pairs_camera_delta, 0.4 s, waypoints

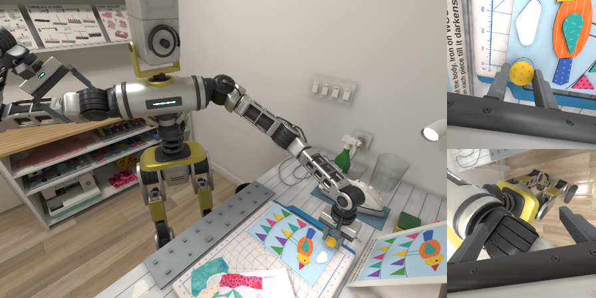R -427 -134 634, 51 56 65, -53 80 -27, 110. L 376 319 746, 1 84 54, -65 -40 64, 35. Base. Camera 1489, -2 -84 -54

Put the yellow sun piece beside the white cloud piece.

R: position x=+0 y=+0 z=+0 rotation rx=+0.0 ry=+0.0 rz=+0.3 | L: position x=+0 y=+3 z=+2 rotation rx=+0.5 ry=-0.2 rz=-0.7 grip=-10 | base forward=+0 left=+0 turn_left=+0.0
